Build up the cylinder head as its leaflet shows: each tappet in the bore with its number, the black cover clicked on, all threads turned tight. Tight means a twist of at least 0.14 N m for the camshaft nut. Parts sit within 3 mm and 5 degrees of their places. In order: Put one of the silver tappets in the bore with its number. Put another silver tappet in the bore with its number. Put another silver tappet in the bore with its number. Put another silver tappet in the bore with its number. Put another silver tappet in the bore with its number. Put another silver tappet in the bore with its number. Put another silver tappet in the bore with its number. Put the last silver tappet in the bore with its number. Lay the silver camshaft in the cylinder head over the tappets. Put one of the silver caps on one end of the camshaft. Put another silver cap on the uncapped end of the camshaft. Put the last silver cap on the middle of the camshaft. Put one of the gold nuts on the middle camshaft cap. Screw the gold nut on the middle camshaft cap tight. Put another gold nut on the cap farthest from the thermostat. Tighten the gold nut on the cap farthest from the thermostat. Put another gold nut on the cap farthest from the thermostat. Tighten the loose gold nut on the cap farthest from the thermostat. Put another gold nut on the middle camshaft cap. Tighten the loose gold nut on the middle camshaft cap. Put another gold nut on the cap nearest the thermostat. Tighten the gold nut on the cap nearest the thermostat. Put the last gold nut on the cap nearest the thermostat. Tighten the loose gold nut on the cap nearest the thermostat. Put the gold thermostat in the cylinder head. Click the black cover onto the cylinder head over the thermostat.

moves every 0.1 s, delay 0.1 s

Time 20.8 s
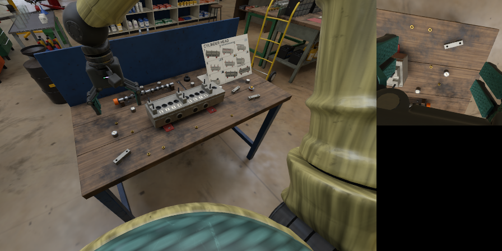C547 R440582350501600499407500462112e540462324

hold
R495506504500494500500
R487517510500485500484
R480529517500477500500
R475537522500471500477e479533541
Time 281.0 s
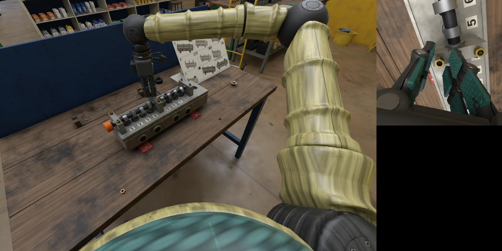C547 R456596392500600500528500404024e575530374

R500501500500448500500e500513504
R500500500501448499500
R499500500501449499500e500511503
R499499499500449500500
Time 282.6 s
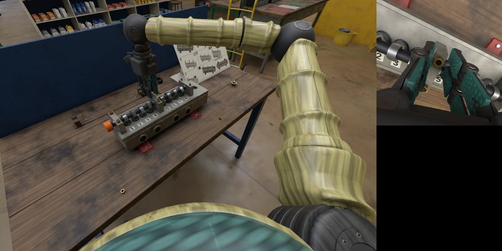C547 R456596392500600500562500578012e576543378

hold
hold
R500499500500514500500e499499500
R500499500500535500500
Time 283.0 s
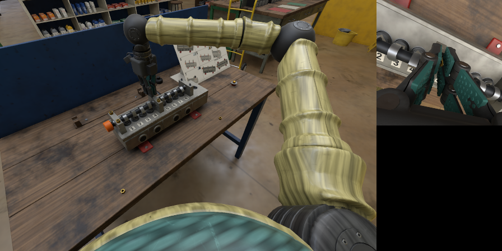C547 R456596392500600500564500577006e576543378

R500499500500547500500e498493499
R500499500500550500500
R500499500499551500500e500492498
R500499500500551500500
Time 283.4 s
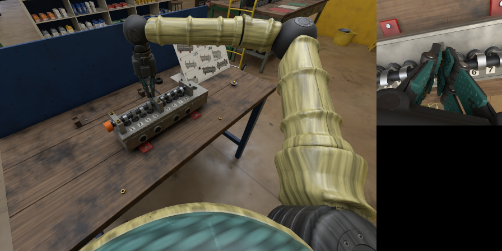C547 R456596392500600500600500508006e575540377

R500499500500551500500e500490497
R500499500500552501500
R500499500500552501500e500491497
R500499500500551500500
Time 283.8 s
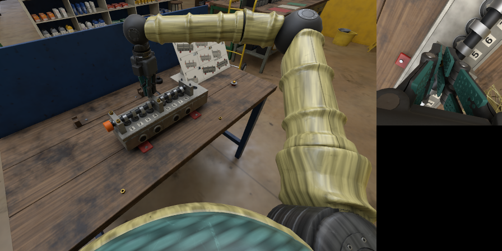C547 R456596392500600500576500435006e575535376

R500499500500550500500e500490497
R500499500500551501500
R500499500500551501500e499490497
R500499500500551501500
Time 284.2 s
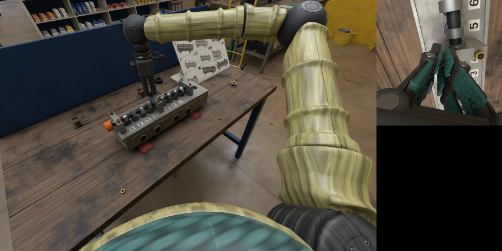C547 R456596392500600500519500402006e575531375

R500499500500551501500e499488496
R500499500500551500500
R500499500500551501500e499488495
R500499500500551501500
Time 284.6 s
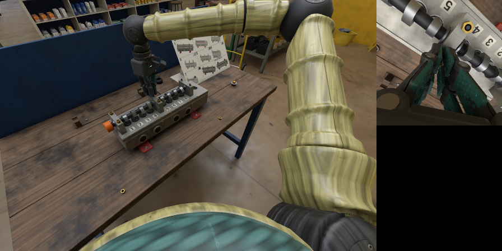C547 R456597392500600500445500416006e574526373

R500499500500551501500e498487495
R500499500500552501500e499487495
R500499500500551501500e498487495
R500499500500550501500
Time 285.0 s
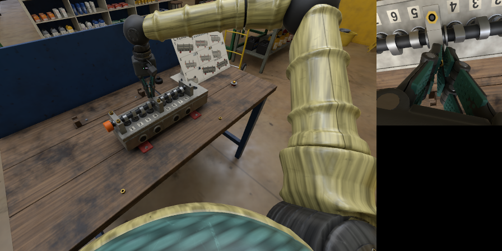C547 R456597392500600500401500489006e573519370

R500499500500551500500e496484493
R500499500500553500500
R500499500500553501500e495483492
R500499500500554501500e495484492
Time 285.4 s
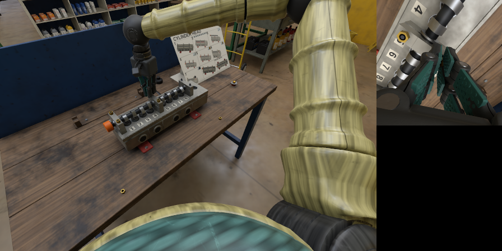C547 R456597392500600500422500563006e571511367

R500499500500547501500
R500499500500532500500e496488494
R500499500500518500518
R500499500500508500500
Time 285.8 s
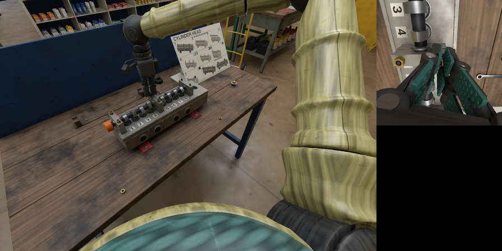C547 R456596392500600500462500592006e569507365

hold
hold
R499500499500490500500
R500500499500469500500e505512506
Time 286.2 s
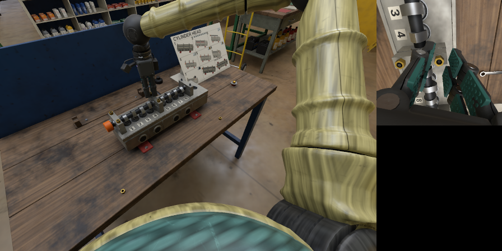C547 R456596392500600500464500593024e569506364

R500500500500453500500e508520510
R500500501500448500500e507520510
R500500500500448499500e505518508
R499500499501448499500
